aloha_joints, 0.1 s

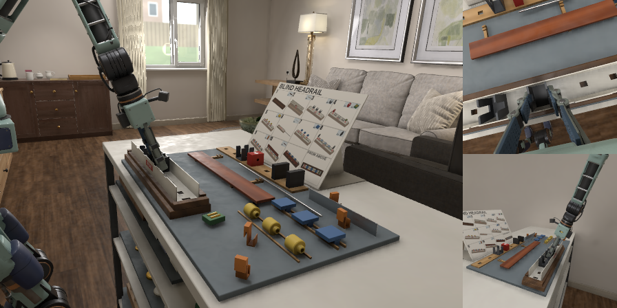R joints 23 30 -24 124 67 24 -94, 410 -290 73, 34 -6 -94, -18 -98 0, 39. Torso joints 394. Base. Camera -3 -1137 371, 60 75 -28, 79 -62 2
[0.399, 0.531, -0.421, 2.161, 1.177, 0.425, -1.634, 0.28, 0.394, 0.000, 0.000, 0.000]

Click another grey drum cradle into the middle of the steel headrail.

[0.406, 0.535, -0.412, 2.163, 1.189, 0.420, -1.648, 0.00, 0.394, 0.000, 0.000, 0.000]
